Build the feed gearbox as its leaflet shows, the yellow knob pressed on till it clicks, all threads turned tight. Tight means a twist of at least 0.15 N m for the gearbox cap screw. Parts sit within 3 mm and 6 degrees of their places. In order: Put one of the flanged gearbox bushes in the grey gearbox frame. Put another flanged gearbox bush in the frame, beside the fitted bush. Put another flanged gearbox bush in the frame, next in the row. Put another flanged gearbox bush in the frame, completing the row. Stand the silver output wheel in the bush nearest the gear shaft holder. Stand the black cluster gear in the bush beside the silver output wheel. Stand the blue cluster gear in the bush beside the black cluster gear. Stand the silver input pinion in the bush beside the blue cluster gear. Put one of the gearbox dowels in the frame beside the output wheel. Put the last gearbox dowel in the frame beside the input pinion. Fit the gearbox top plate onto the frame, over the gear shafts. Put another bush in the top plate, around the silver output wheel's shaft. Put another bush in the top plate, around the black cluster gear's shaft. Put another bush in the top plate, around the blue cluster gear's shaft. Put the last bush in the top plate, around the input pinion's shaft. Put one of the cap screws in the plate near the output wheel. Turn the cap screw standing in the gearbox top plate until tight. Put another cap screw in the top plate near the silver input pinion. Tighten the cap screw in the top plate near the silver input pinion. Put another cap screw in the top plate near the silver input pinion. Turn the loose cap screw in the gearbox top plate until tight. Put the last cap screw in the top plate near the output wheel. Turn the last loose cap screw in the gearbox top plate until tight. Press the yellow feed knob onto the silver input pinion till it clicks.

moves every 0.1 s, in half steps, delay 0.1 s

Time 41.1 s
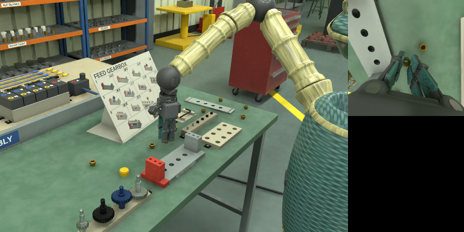C526 R499657534500600499452501587018e585545596

R497494390500464500500e447498456
R495500392500464500500e446500451
R496504396498466501500e448502450
R499510405497470500500e449506454
R499518433497476500500e459510467
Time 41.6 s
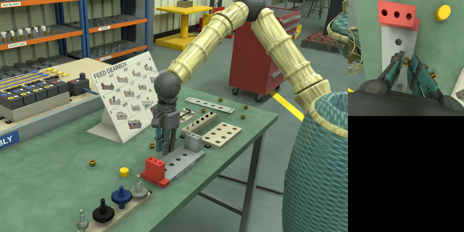C526 R499656507500600500427500569018e573544585

R498524463498486501500e471512480
R498522486498494501500
R499516496
R500510500
hold
